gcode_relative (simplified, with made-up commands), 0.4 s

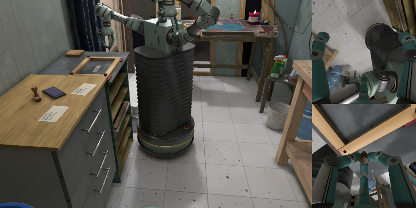R 412 -160 1026, 1 -1 -100, -26 -96 1, 15, tips 0 -16 145, 14 8 145, -12 7 145. L 273 359 1210, 0 0 -100, 68 -74 0, 142, tips 0 82 147, 71 -41 147, -71 -41 147. Base. Camera 1270 1497 1599, -53 -68 -51, -78 62 -2

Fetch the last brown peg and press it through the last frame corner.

T1 G91 G1 X-25.7 Y39.9 Z-31.1 A0.0 B0.0 C0.0 S0.6
T1 M100 (middle) -1.1 -0.3 1.4
T2 G91 G1 X0.0 Y0.9 Z-0.3
